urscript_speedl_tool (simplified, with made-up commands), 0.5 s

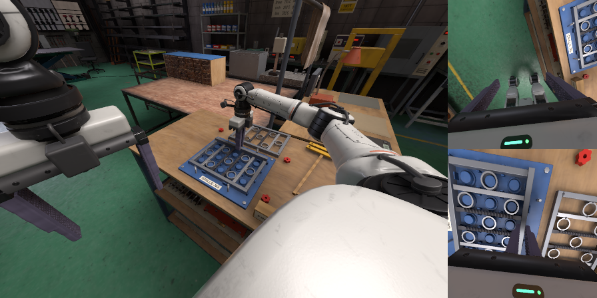R 75 445 567, 0 100 0, 57 0 82, 14. L -190 252 149, 0 100 0, 73 0 68, 128. Base. Head -43 39. Camera 1344, 0 63 77, 100 0 0

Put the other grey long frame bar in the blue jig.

right: speedl(in_tool([-0.001, 0.001, 0.022, 0.00, 0.00, 0.00]), a=5)
right: rq_move(255)
left: speedl(in_tool([0.000, 0.000, 0.000, 0.00, 0.00, 0.00]), a=5)
left: rq_move(0)
set_base([0.000, 0.000, 0.000])
set_head([0.00, 0.00])
